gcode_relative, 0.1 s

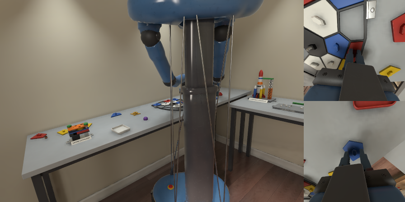R 576 -424 37, 0 0 -100, -20 -98 0, 34. L 514 -107 28, 1 0 -100, 24 -97 0, 12. Base. Camera -919 304 445, 96 -6 -26, -9 -99 -8

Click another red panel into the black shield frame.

T1 G91 G1 X0.1 Y0.6 Z-0.8
T2 G91 G1 X0.0 Y-0.2 Z-4.0 A0.0 B0.0 C0.0 S0.0
